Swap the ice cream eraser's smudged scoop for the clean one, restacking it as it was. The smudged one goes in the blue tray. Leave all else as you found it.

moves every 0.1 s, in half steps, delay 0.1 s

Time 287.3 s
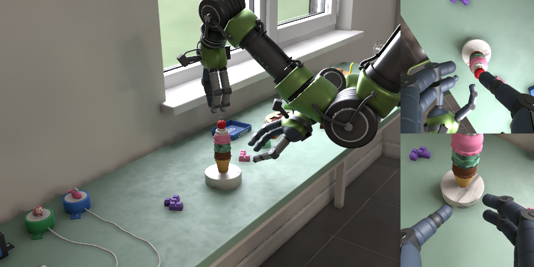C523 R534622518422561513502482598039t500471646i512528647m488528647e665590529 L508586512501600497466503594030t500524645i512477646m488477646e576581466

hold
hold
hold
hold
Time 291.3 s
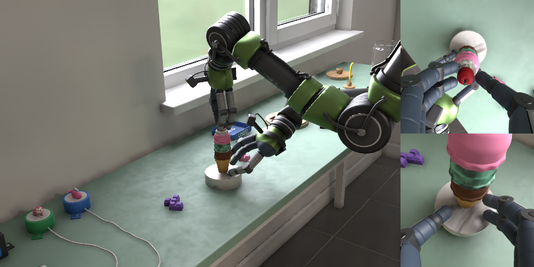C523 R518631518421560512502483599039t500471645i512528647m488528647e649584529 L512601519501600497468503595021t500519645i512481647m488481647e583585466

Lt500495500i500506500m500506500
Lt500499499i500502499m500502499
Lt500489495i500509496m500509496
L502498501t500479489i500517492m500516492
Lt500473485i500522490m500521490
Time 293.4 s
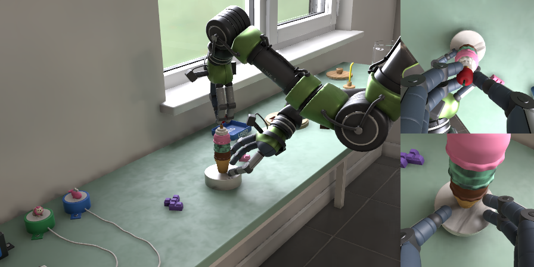C523 R518631518421560512502483598040t500471646i512528647m488528647e649583529 L512597519501600497468503595010t500514644i512486646m488487646e582584466

R522466498495502484500t500487500i500507500m500507500 L484452467499508515500
R528440499492502476500t500488500 L478470455495514527500
R523424499491502470500t500496499 L472486440495518536500
R518422500490504463500t500503500 L466494431495520540500
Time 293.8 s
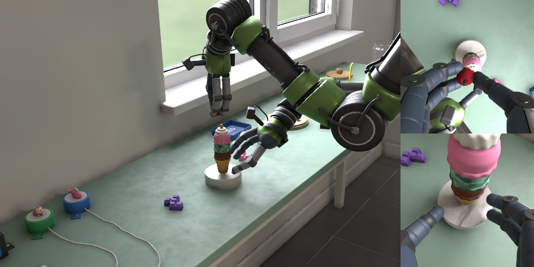C523 R521625517427568511502486599057t500459646i512534647m488534647e649584529 L508591513492600497473501596010t500514644i512486646m488487646e580583466

R509418500487504460500 L460498425494522542500
R502414501486504459500t500504500 L457500423494522542500
R497414501486504461500 L458500421494522542500
R497420501489504465500 L459500422496522543500
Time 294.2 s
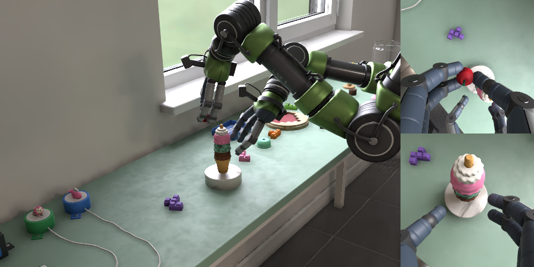C523 R523613517444582507501493600054t500463646i512535647m488535647e642580530 L501590502469595496484499599010t500514644i512486646m488487646e586587460

R499438502492504473500 L462500426494520542500
R502454501494502481500 L466500431496518538500
R502474501497502489500 L474498446496514529500
R502486501498500495500 L482500461498510521500
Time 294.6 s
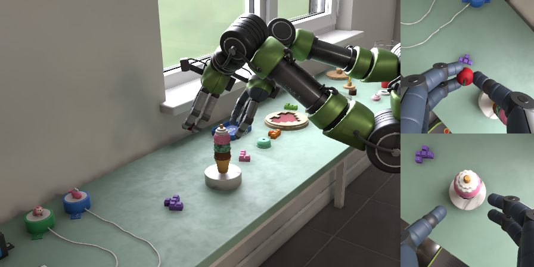C523 R522604517456590504502497600053t500464646i512535647m488535647e632573530 L494591490449586499496499600010t500514644i512486646m488487646e592589454

L489498478498506512500
L497500489
hold
hold
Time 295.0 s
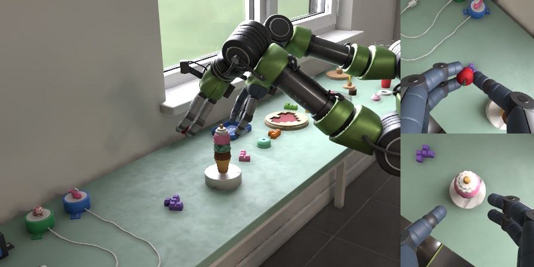C523 R522603517458591503502497600053t500464646i512535647m488535647e631572531 L492591486443582500499500600010t500514644i512486646m488487646e595590451

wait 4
L502500501
hold
hold
hold
R494504499 L504498500
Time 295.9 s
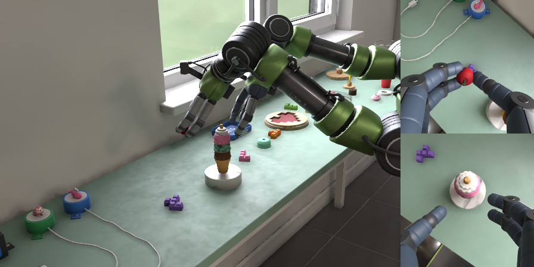C523 R522603517458591503502497600053t500464646i512535647m488535647e631572531 L491591486443582500499500600010t500514644i512486646m488487646e595590451

R484510501
R468520501
R458526503
R458526503
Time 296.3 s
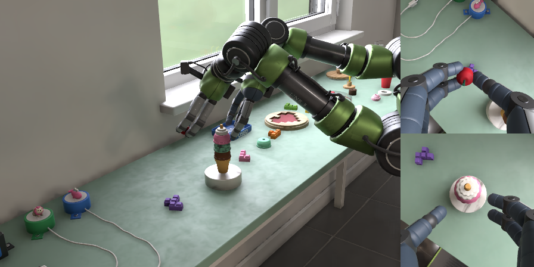C523 R519605517458591503502497600053t500464646i512535647m488535647e629570531 L492591486443582500499500600010t500514644i512486646m488487646e595590451

R466520500t500505500i500496500m500496500
R479512501i500495500m500495500
R489506499t500505500i500495500m500495500
Rt500506500i500494500m500494500 Lt500477489i500522490
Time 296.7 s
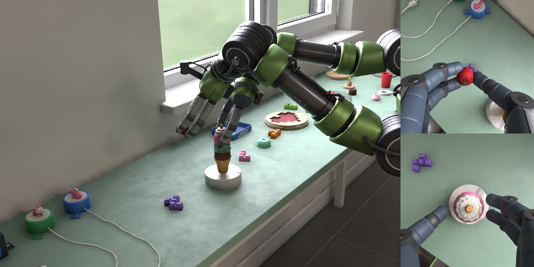C523 R513609518458591503502497600046t500468646i512531647m488531647e624566531 L492591486443582500499500600010t500514644i512486646m488487646e595590451

Rt500506500i500494500m500494500
Rt500506500i500494500m500494500
Rt500506500i500494500m500499500
Rt500501500i500494500
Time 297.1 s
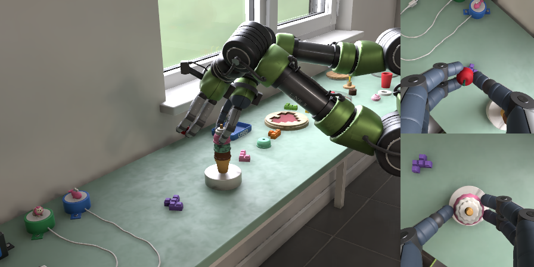C523 R513609518458591503502497600035t500474646i512525647m488527647e623565531 L492591486443582500499500600010t500514644i512486646m488487646e595590451

Rt500503499i500498499m500497499
Rt500507497i500496498m500493498
Rt500509497i500494498m500491498
hold
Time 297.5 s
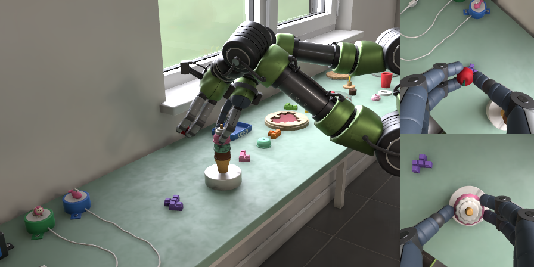C523 R513609518458591503502497600033t500475645i512524647m488527647e623565531 L492591486443582500499500600010t500514644i512486646m488487646e595590451

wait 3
R502496501
R502486501
R502472501
R504452500t500508498i500493498
R504434500m500491498
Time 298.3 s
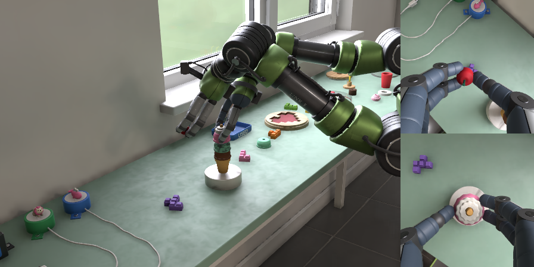C523 R512607518458591503502497600033t500475645i512524647m488527647e623565531 L492591486443582500499500600010t500514644i512486646m488487646e595590451

R506418501t500509498
R516418504
R548452512
R582496520
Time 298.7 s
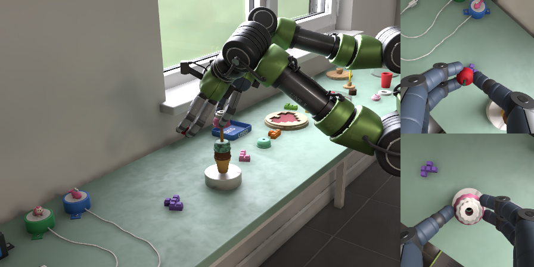C523 R513596518458591503502498600033t500475645i512524646m488526647e622564531 L492591486443582500499500600010t500514644i512486646m488487646e595590451

R608538527i500493498
R618562530t500511497i500492498m500490498
R608586527
R590606522
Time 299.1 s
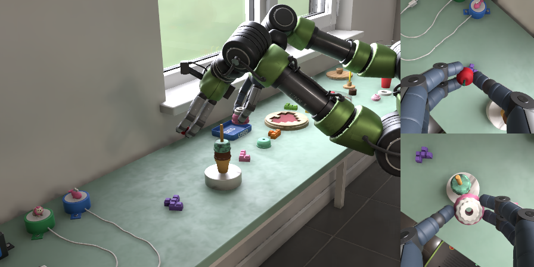C523 R527599521457590503502497600032t500475645i512524646m488526647e634574532 L492591486443582500499500600010t500514644i512486646m488487646e595590451

R562624515
R538634509
R520630506
R510618503
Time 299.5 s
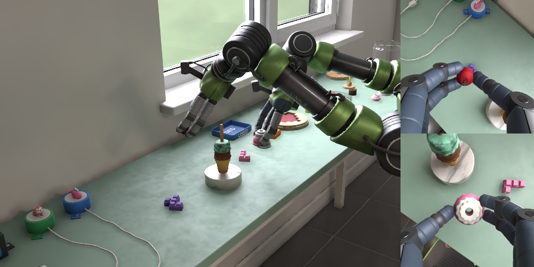C523 R538617524458591503502498600032t500475645i512524646m488526647e647583533 L492591486443582500499500600010t500514644i512486646m488487646e595590451

R506590501
R504566500
R504542500
R503526499
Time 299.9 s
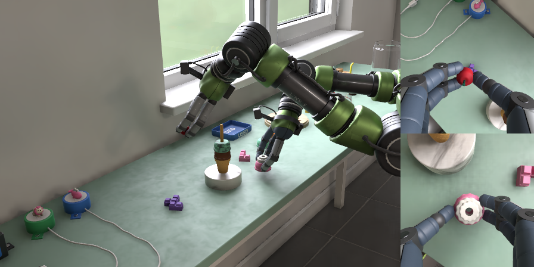C523 R539634524458591503502497600032t500475645i512524646m488526647e650584533 L492591486443582500499500600010t500514644i512486646m488487646e595590451

R503514499
hold
hold
hold
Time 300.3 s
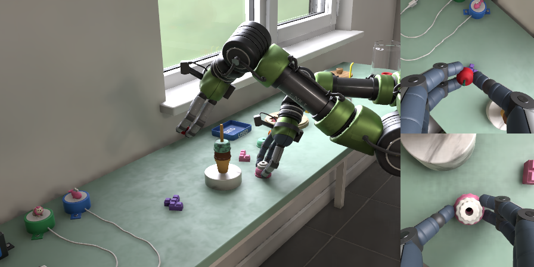C523 R539637524458591503502497600032t500475645i512524646m488526647e650584533 L492591486443582500499500600010t500514644i512486646m488487646e595590451

R504500502t500505499i500496499m500495499
Rt500499500i500499500m500499500
Rt500498500i500502500m500502500
Rt500498500i500503500m500503500 Lt500478490i500522489m500521490
Rt500497500i500504500m500504500
Ri500504500
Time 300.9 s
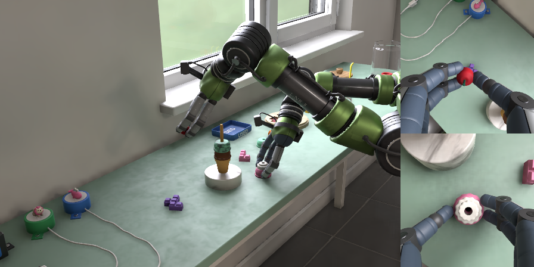C523 R539638524458591503502497600037t500473646i512526647m488528647e650584533 L492591486443582500499500600010t500514644i512486646m488487646e595590451

Rm500503500
Rm500503500
R503492499t500493500i500506500m500508500
R503478499501500503500i500506500m500509500
R501452498503500508500m500505500
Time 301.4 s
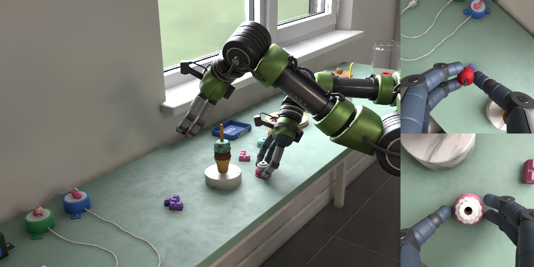C523 R540637525458591503502497600044t500469646i512530647m488532647e650584533 L492591486443582500499500600010t500514645i512487646m488487646e595590451

R499420497502500513500m500500499
R488394489504500518500m500498500
R469380477504498522500
R448386466506498523500
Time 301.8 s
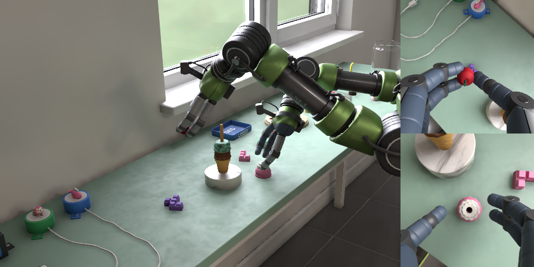C523 R539627524453588505503496600054t500464646i512534647m488536646e652585532 L492591486443582500499500600010t500514645i512487646m488487646e595590451

R430402461505498521500
R425426466505500516500
R434454479
R454476489
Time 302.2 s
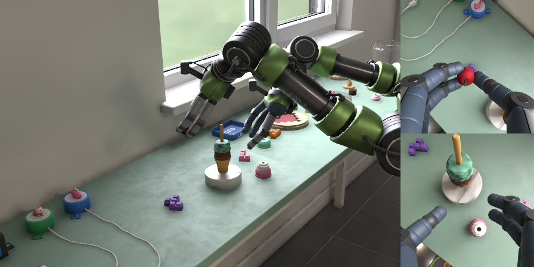C523 R529611519443582507502493600054t500464646i512534647m488535647e645582530 L492591486443582500499500600010t500514645i512487646m488487646e595590451

hold
R491496500499500502500
R500498500
hold
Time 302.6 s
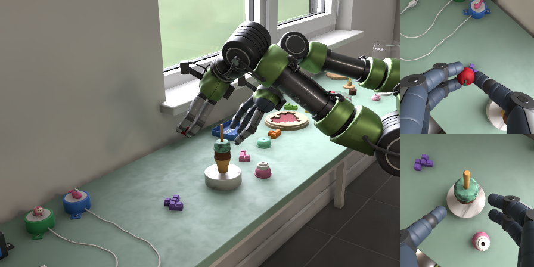C523 R522608517442581507503493600054t500464646i512534647m488535647e640579530 L492591486443582500499500600010t500514645i512487646m488487646e595590451

hold
R494504499
R482510500
R468520501
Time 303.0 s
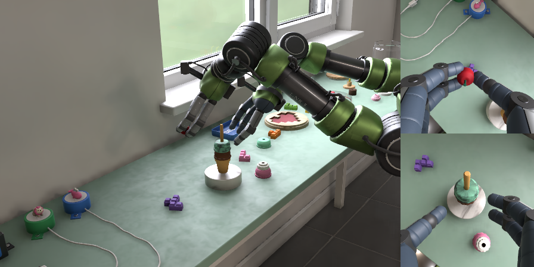C523 R522609517441581507503493600054t500464646i512534647m488535647e640579530 L492591486443582500499500600010t500514645i512487646m488487646e595590451

R457526500
R459526501
R466520500t500504500i500496500m500496500
R479512501t500505500i500495500m500495500
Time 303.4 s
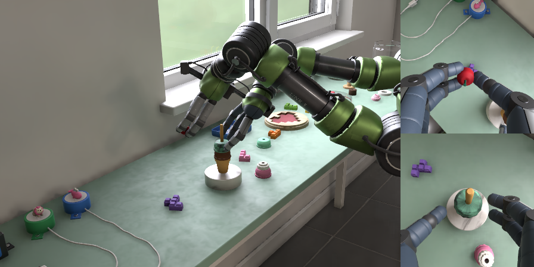C523 R515613517442581507503493600054t500464646i512534647m488535647e635575530 L492591486443582500499500600010t500514645i512487646m488487646e595590451

R491506500t500505500i500495500m500495500
Rt500505500i500495500m500495500
Rt500505500i500495500m500495500
Rt500505500i500495500m500494500
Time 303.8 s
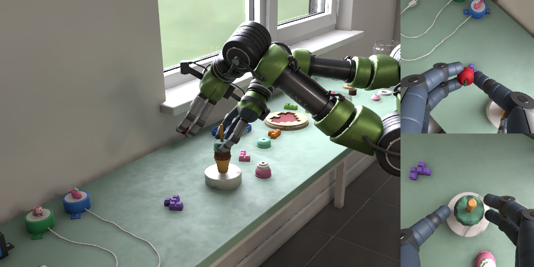C523 R513614517441581507503493600042t500470646i512529647m488530647e633574530 L492591486443582500499500600010t500514645i512487646m488487646e595590451

Rt500505500i500495500m500494500
Rt500505500i500495500m500499500 Lt500477488i500521490
Rt500501500i500495500
Ri500495500m500500499
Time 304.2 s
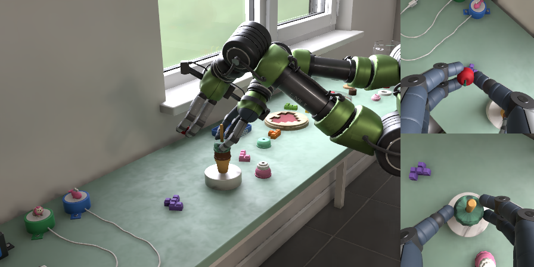C523 R513614517441581507503493600034t500474646i512523647m488528647e633573530 L492591486443582500499500600010t500514644i512487646m488487646e595590451

Rt500503499i500498499m500496499
Rt500508497i500496498m500492498
Rt500510497i500495498m500491498
hold
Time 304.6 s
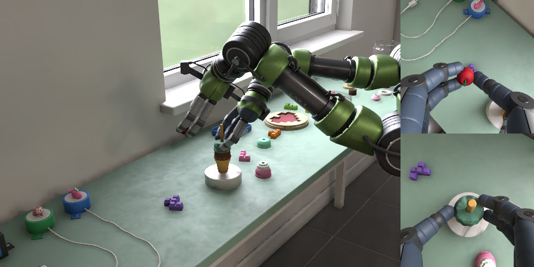C523 R513614517441581507503493600032t500475645i512522646m488527647e633573530 L492591486443582500499500600010t500514644i512487646m488487646e595590451

R502498501t500508498
R502496501i500494498
R502486501
R502470501t500508498
R503448499t500509498m500491498
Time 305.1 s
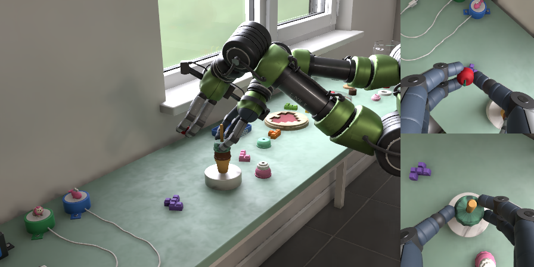C523 R513614517441581507503493600032t500476645i512522646m488527647e632573530 L492591486443582500499500600010t500514644i512487646m488487646e595590451

R504428500
R504416500
R504414502t500510497i500493498m500490498
R504418513500502500500t500511497i500492498
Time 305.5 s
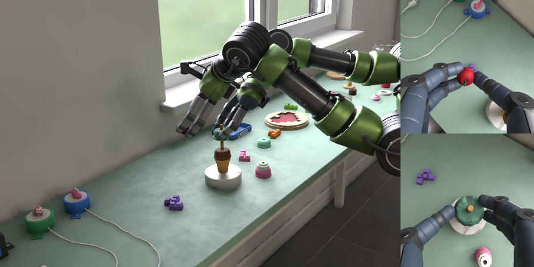C523 R513604517441581507503493600031t500476645i512522646m488527647e632573530 L492591486443582500499500600010t500514644i512487646m488487646e595590451

R506428532500506500500
R510460566500514500500i500493498
R514496598500524500500
R518524620500530500500
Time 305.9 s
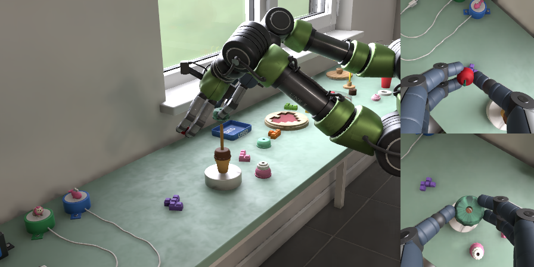C523 R513593522441581509506493600031t500476645i512522646m488527647e630571531 L492591486443582500499500600010t500514644i512487646m488487646e595590451

R518534634500534500500
R518540638500536500500
R520542639500536500500
R520542639502536501500
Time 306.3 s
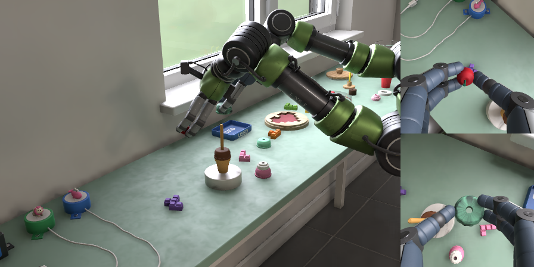C523 R516598542444581518523494597031t500476645i512522646m488527647e634574537 L492591486443582500499500600010t500514644i512487646m488487646e595590451

R520542639502534501500
R520542639502534501500
R519542641500534500500
R519542641500536500500
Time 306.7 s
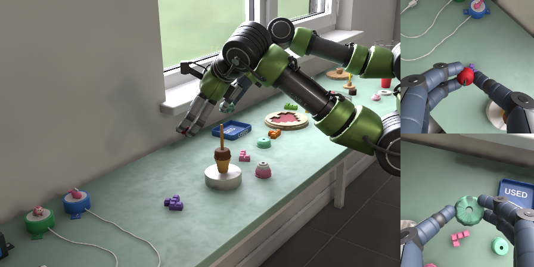C523 R518605564449581529541493591031t500476645i512522646m488527647e637575543 L492591486443582500499500600010t500514644i512487646m488487646e595590451

R516540637500536500500
R517540619502536501500
R513540600502532501500
R512558581502524501500
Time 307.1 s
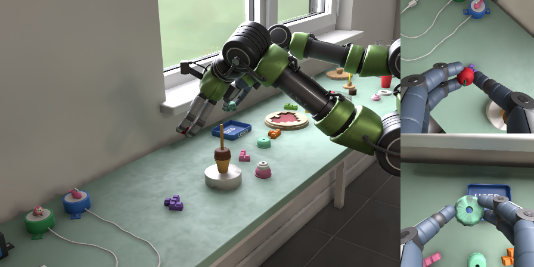C523 R521612586456581538558493581031t500476645i512522646m488527647e637574549 L492591486443582500499500600010t500514644i512487646m488487646e595590451

R510574566
R509576543
R508560524
R504536509
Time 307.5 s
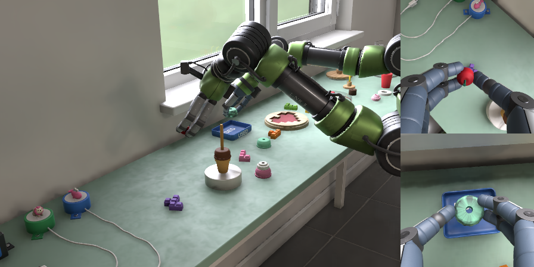C523 R522623598460581543566493575031t500476645i512522646m488527647e636572553 L492591486443582500499500600010t500514644i512487646m488487646e595590451

hold
hold
hold
hold
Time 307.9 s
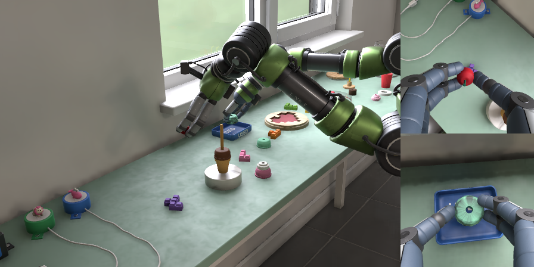C523 R522627599460581543566493575031t500476645i512522646m488527647e635572553 L492591486443582500499500600010t500514644i512487646m488487646e595590451

R504510500
R505522498
R505538498
R505544498
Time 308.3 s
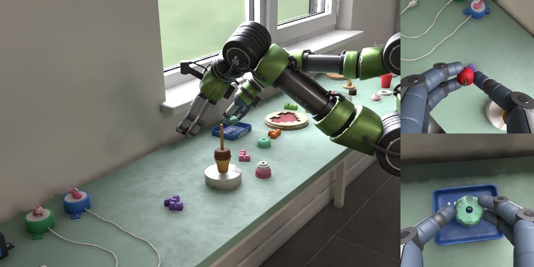C523 R523630599460581543566493575031t500476645i512522646m488527647e635572553 L492591486443582500499500600010t500514644i512487646m488487646e595590451

R505540498
R505530498
hold
R503506499
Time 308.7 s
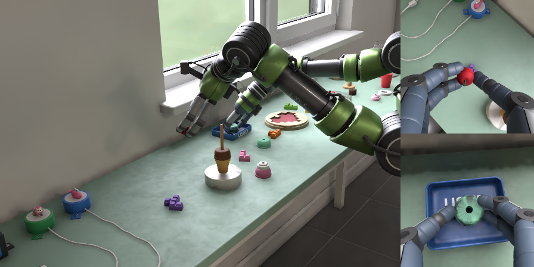C523 R523636599460581543566493575031t500476645i512522646m488527647e635571554 L492591486443582500499500600010t500514644i512487646m488487646e595590451

R503502499
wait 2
Rt500507498i500494499m500492498
Rt500503499i500498499m500497499
Rt500499500i500501500m500501500
Rt500498500i500502500m500502500
Rt500497500i500503500m500503500
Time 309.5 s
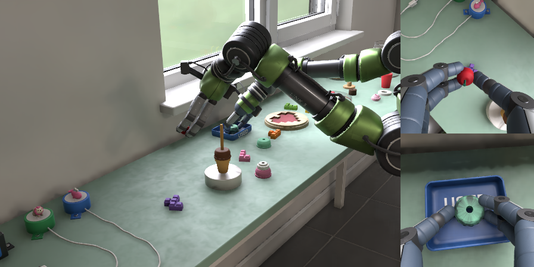C523 R523636599459581543566493575033t500475645i512523646m488529647e634571554 L492591486443582500499500600010t500514644i512487646m488487646e595590451

Rt500497500i500503500m500503500
Rt500497500i500503500
Rm500501500
R502496501t500499500i500501500
R502486501
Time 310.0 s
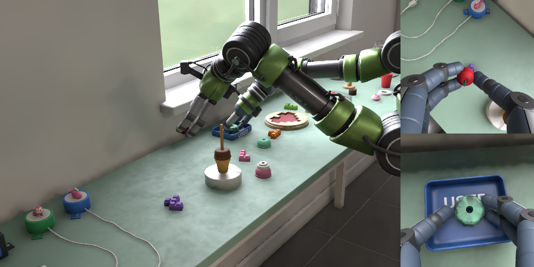C523 R523637599460581543566493575040t500471645i512527646m488531647e634571554 L492591486443582500499500600010t500514644i512487646m488487646e595590451

R503470499i500501500
R505440498t500499500i500502500m500498500
R512418490t500495500i500506500m500502500
R527408469500504500500t500493500i500507500m500504500
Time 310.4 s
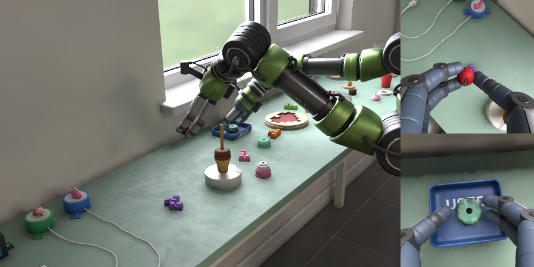C523 R523631599459581543566493575041t500471645i512528646m488531647e635572553 L492591486443582500499500600010t500514644i512487646m488487646e595590451

R548418444500508500500i500506500
R568444418500514500500
R580468402500518500500
R585486393500520500500
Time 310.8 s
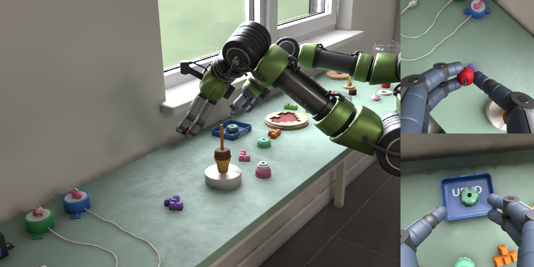C523 R530619590461581545569493572052t500465645i512534646m488534647e643578548 L492591486443582500499500600010t500514644i512487646m488487646e595590451

R585500393500522500500
R576520407500518500500
R562540424500512500500
R541548452
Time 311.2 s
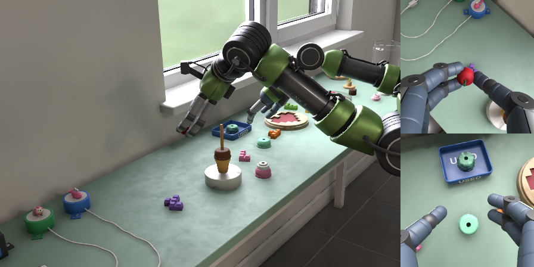C523 R543620574466581549577493564053t500464645i512534646m488535647e657586538 L492591486443582500499500600010t500514644i512487646m488487646e595590451

R525544474
R512530490
R506516497
hold
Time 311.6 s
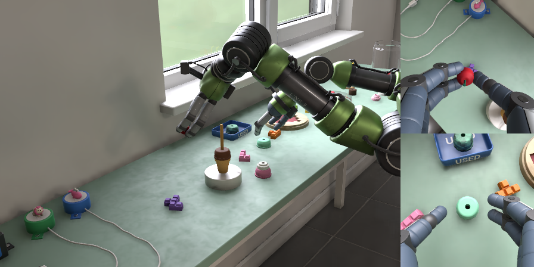C523 R547627569467581549578493563053t500464645i512534646m488535647e663589535 L492591486443582500499500600010t500514644i512487646m488487646e595590451

hold
hold
R498508504
R496518507
R493534510
